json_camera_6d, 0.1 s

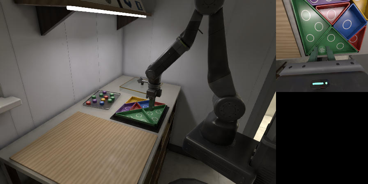R 80 85 911, -6 91 42, 37 -37 85, 29. Base. Camera 548, 6 -91 -42
{"arm": {"position": [0.080, 0.085, 0.911], "rotation": [-0.925, -0.210, 0.316, 0.374, -0.369, 0.851], "gripper": 0.029}, "base": [0.000, 0.000, 0.000]}

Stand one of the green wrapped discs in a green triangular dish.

{"arm": {"position": [0.101, 0.111, 0.913], "rotation": [-0.926, -0.205, 0.318, 0.374, -0.369, 0.851], "gripper": 0.025}, "base": [0.000, 0.000, 0.000]}
